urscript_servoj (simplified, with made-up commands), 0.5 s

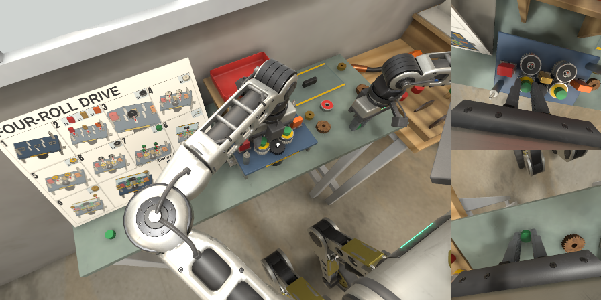R joints 102 65 -104 123 -88 84 63, 364 -252 15, 0 0 -100, 10 99 0, 21. L joints 103 23 -91 95 102 -93 66, 433 54 101, 1 0 -100, -11 -99 0, 21. Torso joints 322. Camera 211 267 624, 42 -20 -89, -51 -86 -4
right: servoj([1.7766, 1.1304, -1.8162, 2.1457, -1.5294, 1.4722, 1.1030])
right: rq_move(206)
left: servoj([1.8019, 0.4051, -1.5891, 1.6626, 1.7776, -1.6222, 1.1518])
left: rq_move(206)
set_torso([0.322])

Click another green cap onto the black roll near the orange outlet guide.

right: servoj([1.7746, 1.1303, -1.8178, 2.1447, -1.5319, 1.4696, 1.1024])
right: rq_move(255)
left: servoj([1.8058, 0.4044, -1.5846, 1.6604, 1.7824, -1.6285, 1.1513])
left: rq_move(181)
